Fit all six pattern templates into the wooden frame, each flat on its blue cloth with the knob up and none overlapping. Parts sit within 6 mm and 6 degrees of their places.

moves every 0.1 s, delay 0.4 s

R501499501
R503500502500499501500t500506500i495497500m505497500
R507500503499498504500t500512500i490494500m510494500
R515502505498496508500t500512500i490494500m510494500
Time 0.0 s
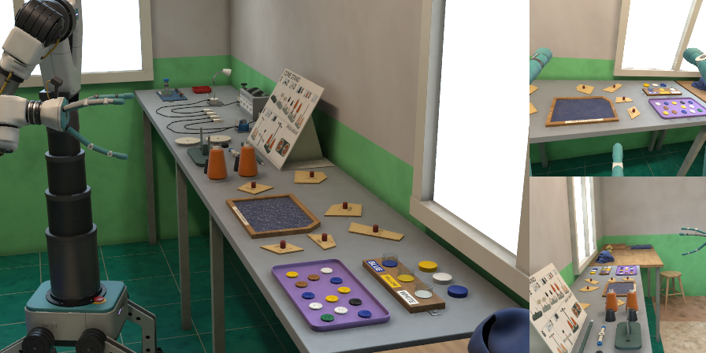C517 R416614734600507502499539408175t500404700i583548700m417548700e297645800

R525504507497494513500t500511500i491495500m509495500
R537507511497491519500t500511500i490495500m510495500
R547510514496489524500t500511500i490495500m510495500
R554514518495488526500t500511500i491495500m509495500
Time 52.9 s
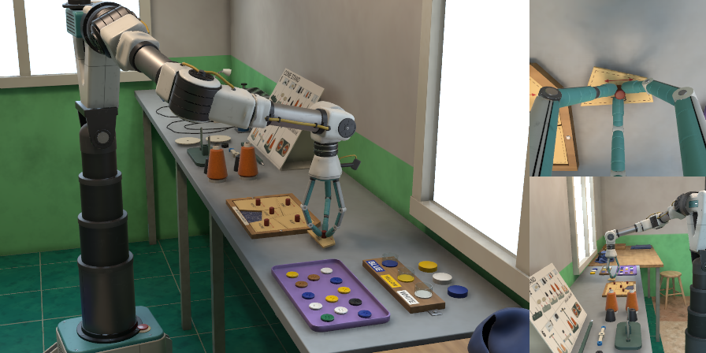C517 R539682720500600500477500403007t500493698i510506699m491506699e463586677

R443495552500503501500
R440498555500503501500
R440499555500503500500t500517494i474486488
R441501555500503500500
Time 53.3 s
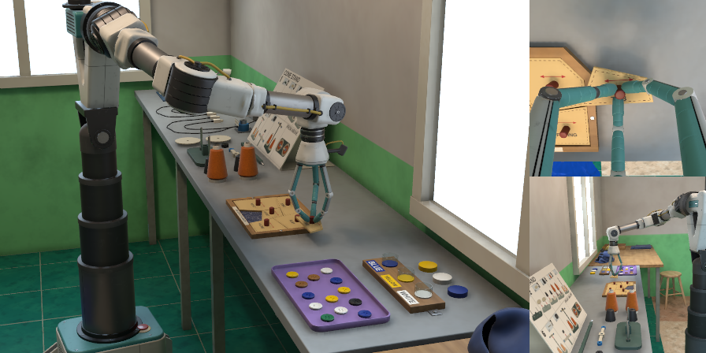C517 R528676730501600499475499403007t500493698i510506699m491506699e461582675

R447504549500503501500
R455509542
R467511530500502501500t500518493m526487488
R478511520
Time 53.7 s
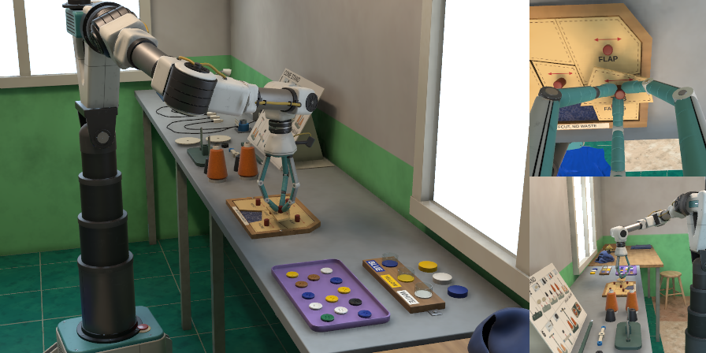C517 R510676746501600499472499404007t500492698i510506699m490506699e461583675

R488508511
hold
hold
hold
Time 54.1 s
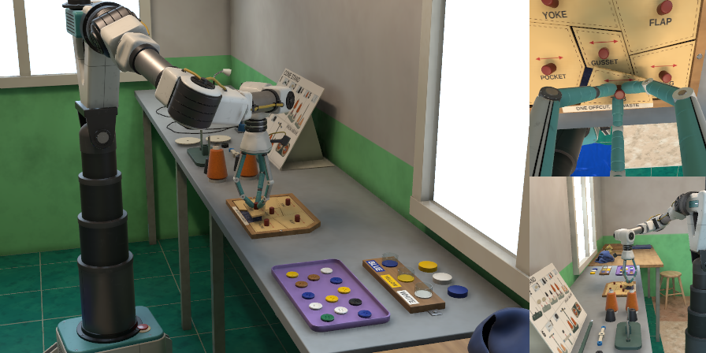C517 R495680760500600499469499405007t500492698i510506699m490506699e463593680

hold
R499500502499498500500
R499502504498496500500
R499503504
R499503503t500517493i473486487
R499504501
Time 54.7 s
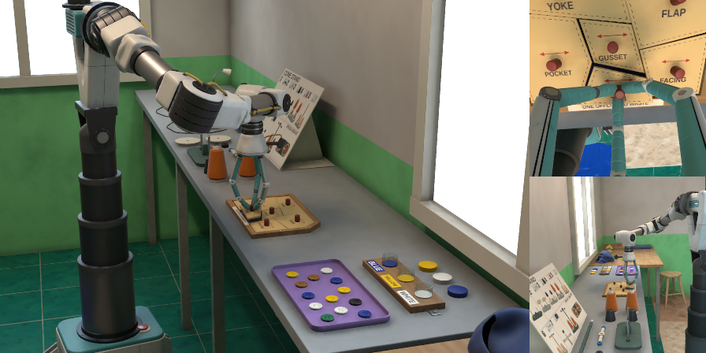C517 R494681761500600499469499405007t500492698i510506699m490506699e463595680

R498505500
R499506501
R499504501t500513496i480489491m520490492
R499502501t500504499i493496498m507497498
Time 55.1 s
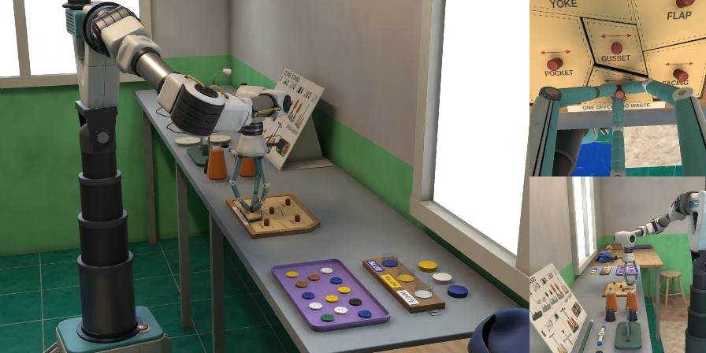C517 R494683762500600497472497404007t500492698i510506699m490506699e464597682

R498501501t500499500i501500500m499500500
Ri501501500m499501500
Rt500498500i501501500m499501500
Rt500498500i501501500m498501500
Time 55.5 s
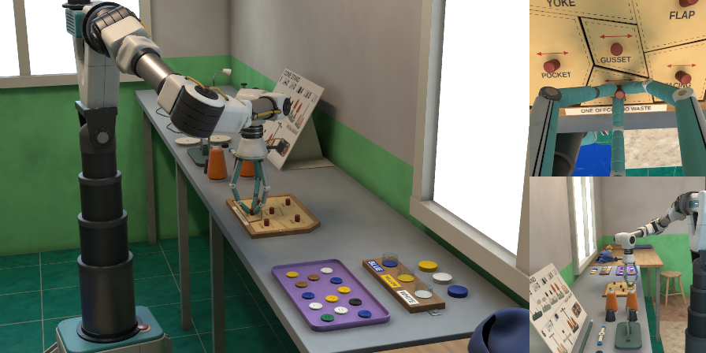C517 R494685762500600497472497404008t500492699i510506699m490506699e464598682

Rt500493500i504502500m495502500
Rt500493500i505503500m495502500
Rt500494500i504501500
R499498500t500497501
R499491500
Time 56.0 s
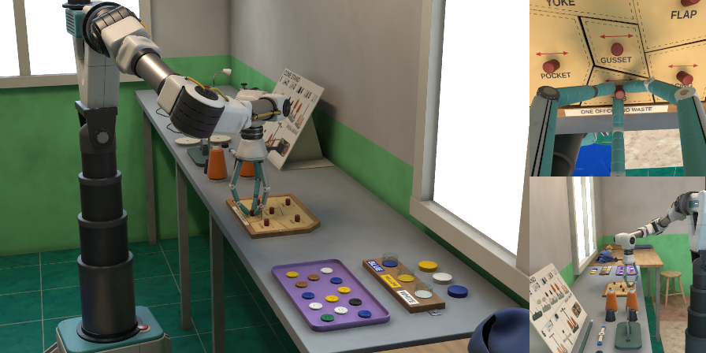C517 R494685762500600497472497404014t500489699i512508699m488508699e464598682

R499483500t500497500i502501500m498501500
R501476498t500491500i507504500m493504500
R504472495t500486500i511507500m488507500
R509466488t500486500i512507500m488507500
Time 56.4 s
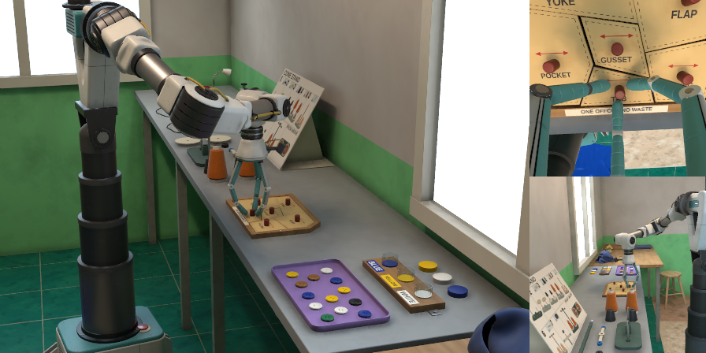C517 R494685762500600497472497404025t500481699i517510699m483509699e464598682

R514460481m492505500
R521456472
R527455465501500500500
R533459458
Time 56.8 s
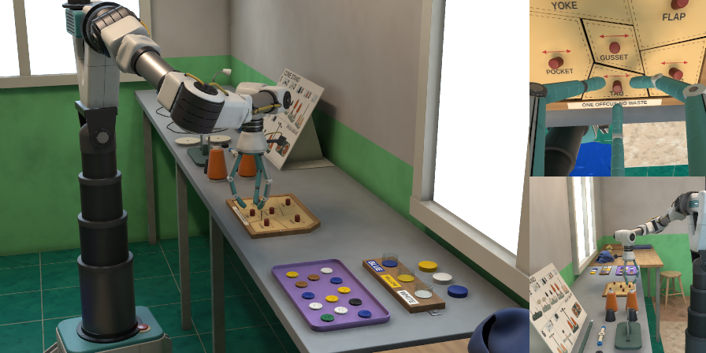C517 R495677761500600497472497404046t500470700i525515700m474515700e464593680

R535464454502500500500
R534471455
R530477460
R522484471501500500500
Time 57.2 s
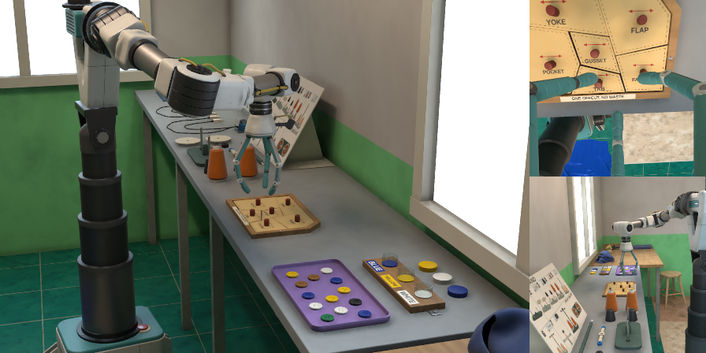C517 R503663751500600498472498404059t500464699i531518700m469518699e461579674

R515490482
R507495491
R502497497
hold
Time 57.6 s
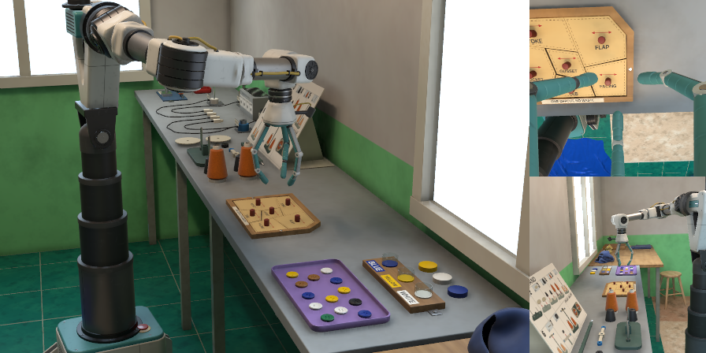C517 R514654736500600499472499404059t500464699i531518700m469518699e457568670

hold
hold
hold
hold
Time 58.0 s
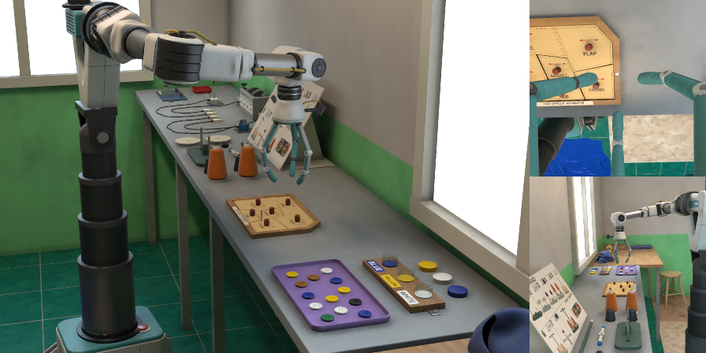C517 R517652733500600500472500404059t500464699i531518700m469518699e456566670

hold
hold
hold
hold
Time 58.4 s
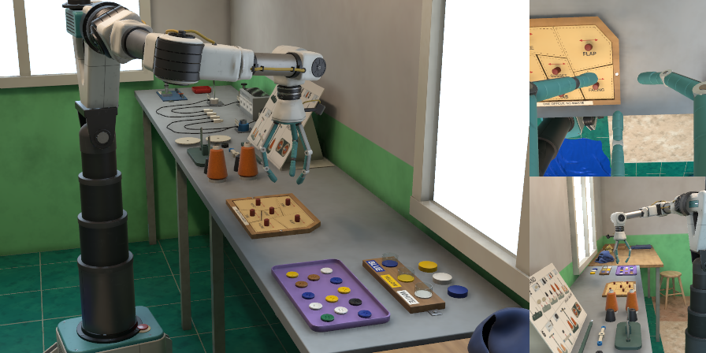C517 R517652733500600500472500404059t500464699i531518700m469518699e456566670

hold
hold
hold
hold
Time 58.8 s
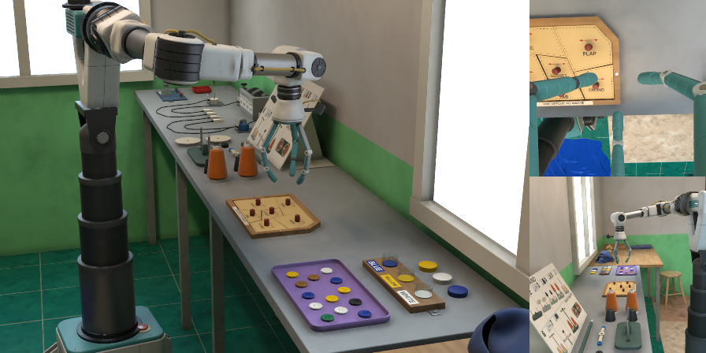C517 R517652733500600500472500404059t500464699i531518700m469518699e456566670

done
